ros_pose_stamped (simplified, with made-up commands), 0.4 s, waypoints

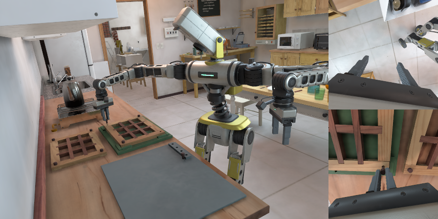R 425 -525 80, 0 0 -100, 100 -7 0, 14. L 280 417 133, 0 0 -100, -76 -65 0, 80. Base. Camera 1136 668 544, -68 -66 -32, -67 73 -10
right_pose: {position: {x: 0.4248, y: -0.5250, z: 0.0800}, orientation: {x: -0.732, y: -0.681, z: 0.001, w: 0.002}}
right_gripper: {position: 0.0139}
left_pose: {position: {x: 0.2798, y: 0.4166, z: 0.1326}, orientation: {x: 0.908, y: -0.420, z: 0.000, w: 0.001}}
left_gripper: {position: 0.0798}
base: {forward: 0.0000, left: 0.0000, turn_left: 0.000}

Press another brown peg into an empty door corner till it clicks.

right_pose: {position: {x: 0.4248, y: -0.5257, z: 0.0774}, orientation: {x: -0.733, y: -0.680, z: 0.001, w: 0.001}}
right_gripper: {position: 0.0004}
left_pose: {position: {x: 0.2798, y: 0.4165, z: 0.1325}, orientation: {x: 0.908, y: -0.420, z: 0.000, w: 0.002}}
